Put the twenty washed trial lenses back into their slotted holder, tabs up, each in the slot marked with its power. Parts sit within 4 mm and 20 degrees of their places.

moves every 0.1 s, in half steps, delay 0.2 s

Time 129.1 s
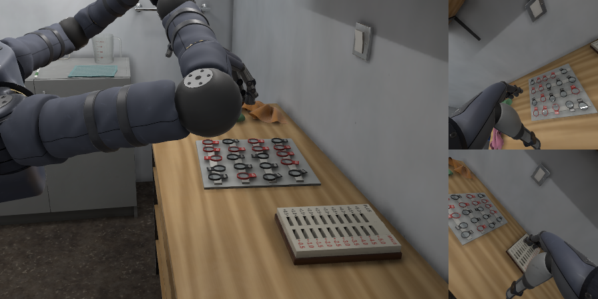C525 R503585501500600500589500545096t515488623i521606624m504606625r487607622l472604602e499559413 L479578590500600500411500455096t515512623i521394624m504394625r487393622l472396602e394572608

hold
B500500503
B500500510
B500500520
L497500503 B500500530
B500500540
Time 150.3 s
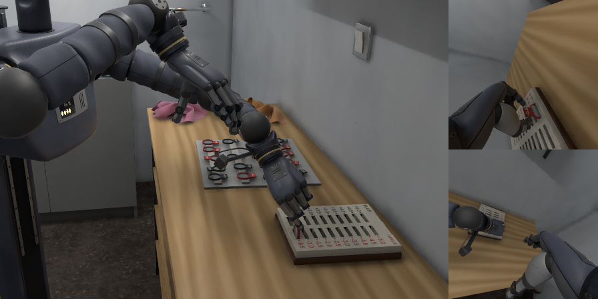C525 R496585468500600500596500471096t515488623i521606624m504606625r487607622l472604602e433558407 L546645482550586504488502599016t515475624i515431626m506456569r490460561l479460555e497606580

L483454540499500513500m500500502r500500502
L470452569499498521500m500500502r500500502l500500502
L462462589497498525500m500500502
L456482598497498528500
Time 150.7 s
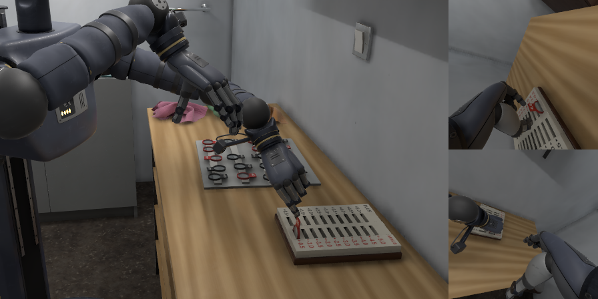C525 R496585468500600500596500471096t515488623i521606624m504606625r487607622l472604602e433559407 L541636492541591503487503599017t515475624i515431626m506456572r490461565l478461558e498602588

L456496600496498530500r500499501l500500501
L458504599496498530500m500501501
L456512598496498530500e467496592
L456516598497500531500
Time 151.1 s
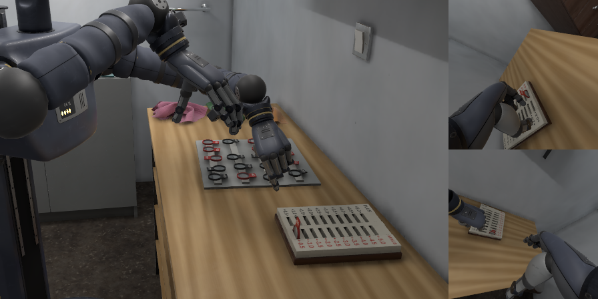C525 R496585468500600500596500471096t515488623i521606624m504606625r487607622l472604602e433559407 L531635513521598500485503599017t515476624i515431626m506456574r490460566l478461560e494602608

L458520599497500531500
L458522599496498530500
L456526598496498530500
L458530596497498528500
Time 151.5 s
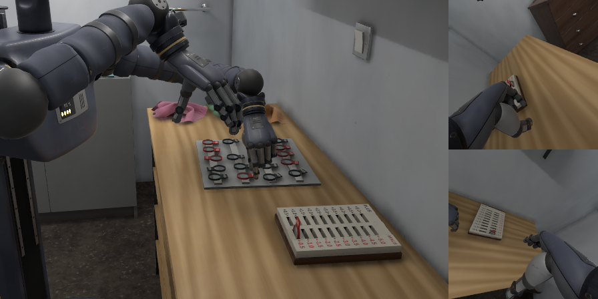C525 R496585468500600500596500471096t515488623i521606624m504606625r487607622l472604602e433559407 L521639534500600497484503599017t515476624i515431626m507457574r490460566l478461560e484601627

L459532595497498528500
L460536590496498527500
L467534575496500524500
L476530558499500518500
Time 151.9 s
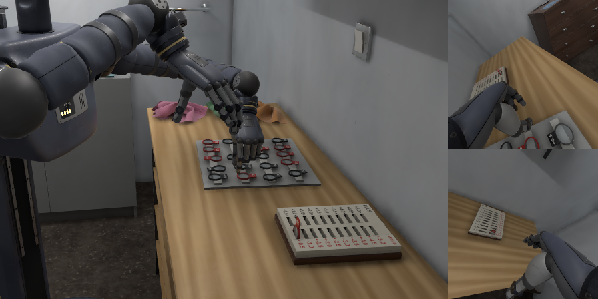C525 R496585468500600500596500471096t515488623i521606624m504606625r487607622l472604602e433559407 L512645551483598494482503598017t515476624i515431626m507457574r490460566l478461560e471599642

L484524535500500511500
L492518520500500506500
L496510507
hold
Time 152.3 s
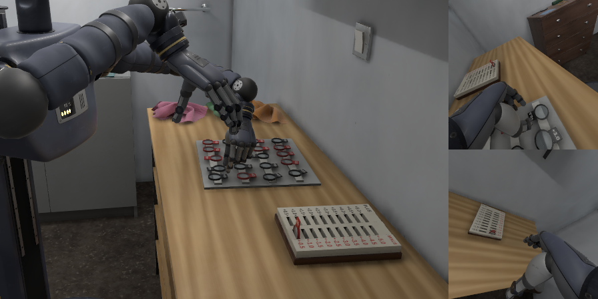C525 R496585468500600500596500471096t515488623i521606624m504606625r487607622l472604602e433559407 L508651560474596493482502598017t515476624i515431626m507457574r490460566l478461560e466598646

L500500500500500500500
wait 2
L499518499500500503500
L499536499
L500534500
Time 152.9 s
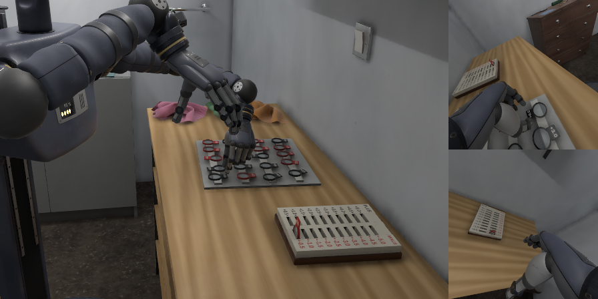C525 R496585468500600500596500471096t515488623i521606624m504606625r487607622l472604602e433559407 L508651560473596493482502598017t515476624i515431626m507457574r490460566l478461560e466599646

L500520500t501497501i500505500
Lt500496501i500506500
L499502499500498497500t500495500i500506500
Li500503499
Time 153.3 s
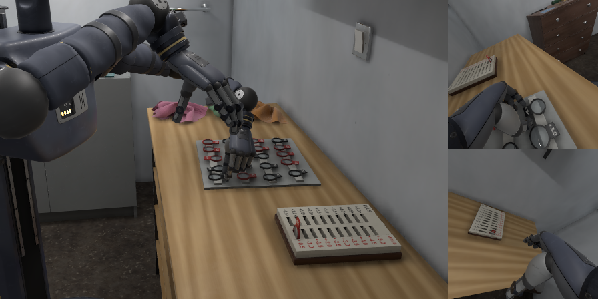C525 R496585468500600500596500471096t515488623i521606624m504606625r487607622l472604602e433559407 L508657560472596493482502598013t515474625i515435626m507457574r490460566l478461560e466601645

Lt501492498i501507498m500500499r500500499l501500499
Li501507498m500500497r500500497l501500497
Lt500495499i500505499
L500492497t500496499m500500497r500500497l500500497
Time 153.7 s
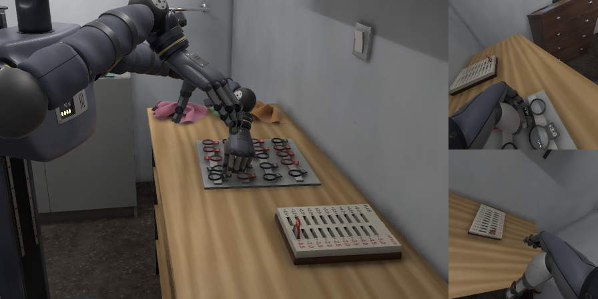C525 R496585468500600500596500471096t515488623i521606624m504606625r487607622l472604602e433559407 L508658560473596492481502598009t515471624i516438625m507456573r490460565l479461559e466601646

L503482494500500497500m500500497r500499498l500499498
L511470483501502493500r500499498e513490493
L521462467503502486500
L533458445504502479500
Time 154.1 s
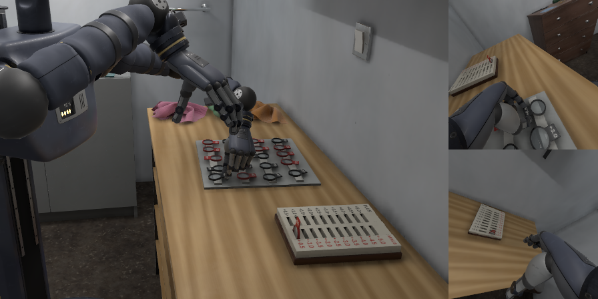C525 R496585468500600500596500471096t515488623i521606624m504606625r487607622l472604602e433559407 L509654559476597493481503598009t515471624i515438625m507456569r490459561l479460555e467600645

L542458429504502473500
L547462419506502469500
L550466417506500466500
L550470417506500466500
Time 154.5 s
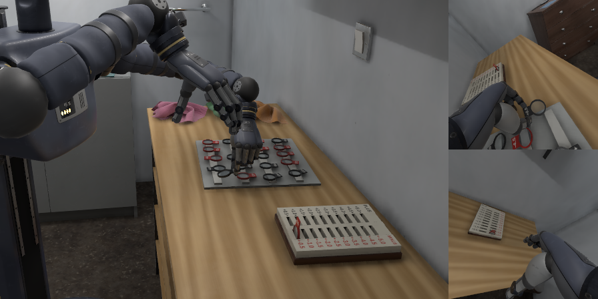C525 R496585468500600500596500471096t515488623i521606624m504606625r487607622l472604602e433558407 L516647547491599496483502599009t515471624i515438625m507456569r490459561l479460555e476601637

L551476418504502467500
L550480417504502467500t500494499i501505499m500500499
L551482415504502465500r499499499l500500499e542500429
L551484415504502465500t500493498i501507498m500500498r499499498
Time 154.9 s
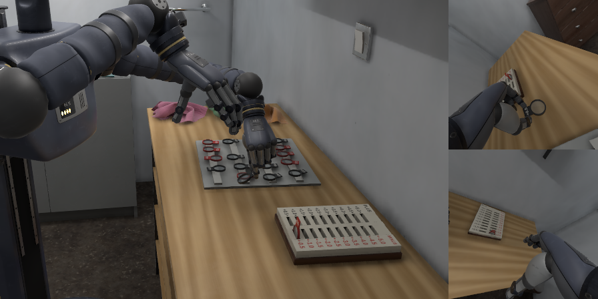C525 R496585468500600500596500471096t515488623i521606624m504606625r487607622l472604602e433558407 L530640527518598501485502599009t515471624i515438625m507456569r490459561l479460555e487603622

L552486417504502465500t501492498i501508498m500500498l500499498
L551492418504502465500m500499498r500499498
L550496419506502466500i501508498m500499498
L542502429504502470500l500500499
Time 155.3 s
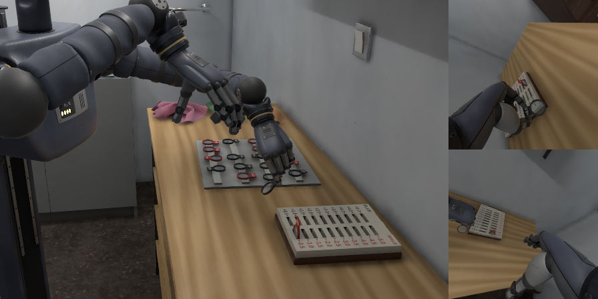C525 R496585468500600500596500471096t515488623i521606624m504606625r487607622l472604602e433558407 L542637509542591504487502599009t515471624i515438626m507456566r490458559l478459553e494603605

L534506443501502476500
L523510466501500484500
L511512483500500492500
L504508496t500493499i501507498r500500499
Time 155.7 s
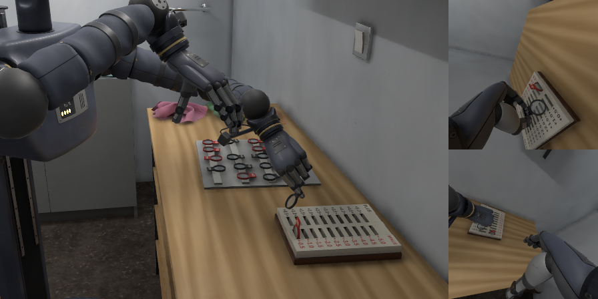C525 R496585468500600500596500471096t515488623i521606624m504606625r487607622l472604602e433559407 L550637497557582506488502599009t515471624i515438626m507455565r490457558l478459553e497605593

Lt501495499i501505499m500501501r500501500l501500501
Lm500501502r500501501
L500500500r500501502l501500502
Lt500495499
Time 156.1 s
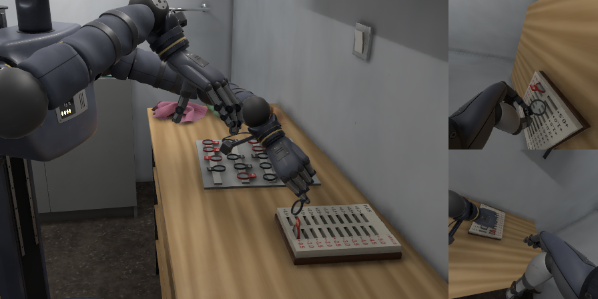C525 R496585468500600500596500471096t515488623i521606624m504606625r487607622l472604602e433559407 L551638496558581505488502599009t515471625i516438626m507456566r490458558l478459553e496606593

hold
hold
L499518499t500497499i500503499
L499536499501500499500t501500500i500499500
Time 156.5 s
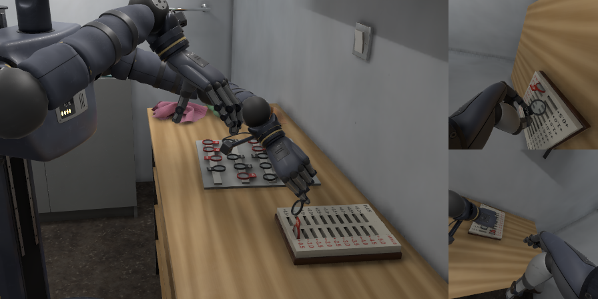C525 R496585468500600500596500471096t515488623i521606624m504606625r487607622l472604602e433559407 L551638496558581505488502599009t515471625i516438626m507456567r490459560l479459554e496606592

L497534500i501500500
L497518500t500499500i500501500
L494506500t500499500i500501500
L492502500
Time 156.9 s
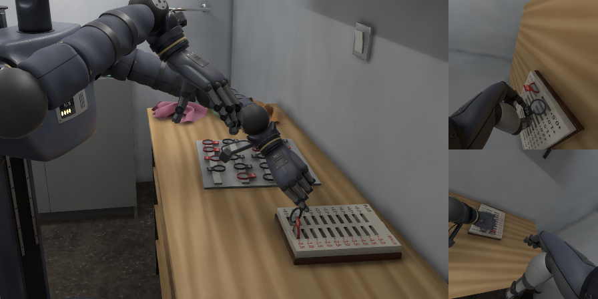C525 R496585468500600500596500471096t515488623i521606624m504606625r487607622l472604602e433559407 L551644496559581505488502599010t516472625i516436626m507456567r490459560l479459554e495609592

L487498499
L483498497
L482498499i500502500
L482500499t500503499i500498499
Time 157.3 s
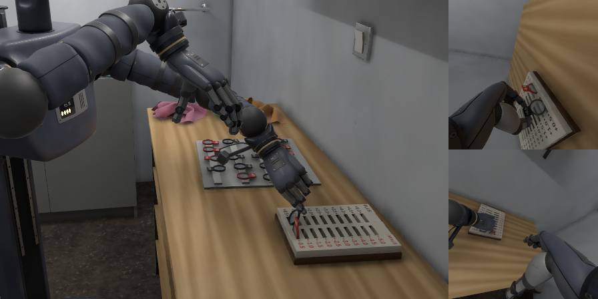C525 R496585468500600500596500471096t515488623i521606624m504606625r487607622l472604602e433559407 L548644495559581505488502599010t515472625i516436626m507456567r490459560l479459554e495609592

L482504499t499506499i499493499m500500502r500500502l500500502
L483508497t500507500i499492499m500501504l500502503
L490506499t500502500i499496500m500502504r500500502
Lt500499500m499501503r500500502l501501503
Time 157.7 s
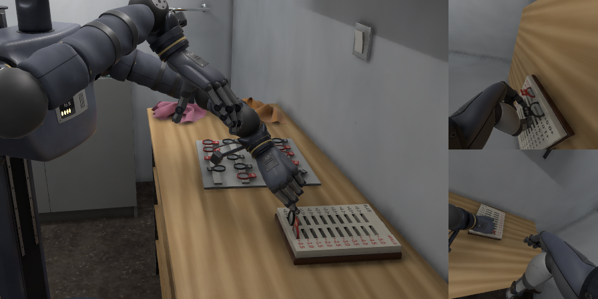C525 R496585468500600500596500471096t515488623i521606624m504606625r487607622l472604602e433559407 L545645495559581506488502599016t515476624i515432625m507456568r490459561l479459556e494610593

Li500501500m499500502r500500502
Lm500499502r500500502
Li500501500r500500502l500500501
Lm500499502
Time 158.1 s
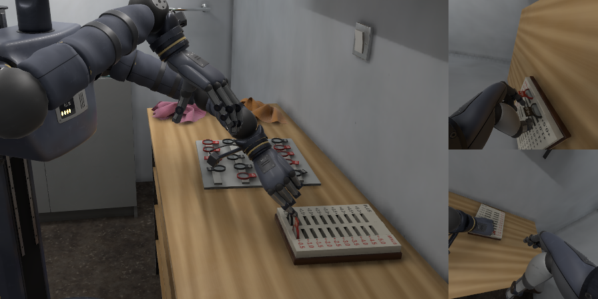C525 R496585468500600500596500471096t515488623i521606624m504606625r487607622l472604602e433559407 L544645495559581505488502599017t515476624i515430625m506458572r490459564l479461559e494611593

Lr500501501
Lr500501501
hold
hold
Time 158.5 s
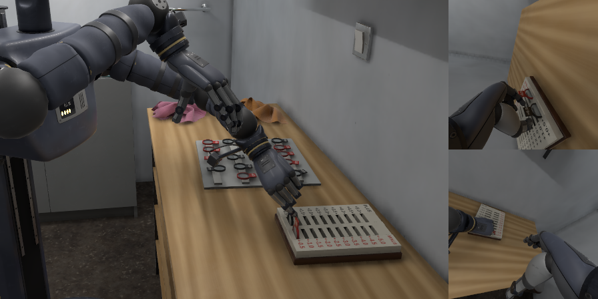C525 R496585468500600500596500471096t515488623i521606624m504606625r487607622l472604602e433559407 L544645495559581505488502599017t515476624i515430625m506457574r490459565l479461560e494611593

hold
hold
hold
hold
